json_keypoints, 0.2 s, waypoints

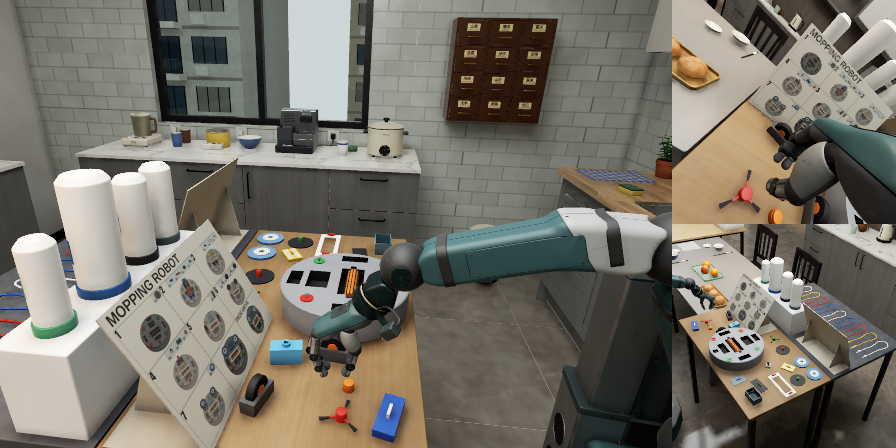R 47 -571 981, -1 5 -100, -3 -100 -5, 22, tips 15 28 124, 24 65 126, 7 66 125. Base. Camera 631 -444 1495, -91 -20 -37, -23 97 2
{"arm": {"points": [48.4, -577.0, 1101.3, 47.8, -550.4, 982.4, 46.5, -592.5, 980.4], "thumb": [15.0, 28.3, 123.9], "index": [23.8, 65.4, 125.8], "middle": [6.9, 65.5, 124.9]}, "base": [0.0, 0.0, 0.000]}

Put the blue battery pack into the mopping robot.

{"arm": {"points": [47.0, -570.4, 1101.2, 46.4, -544.2, 982.2, 44.9, -586.5, 980.4], "thumb": [15.1, 27.6, 123.9], "index": [23.7, 65.7, 125.5], "middle": [6.9, 65.7, 125.0]}, "base": [0.1, 0.0, 0.000]}
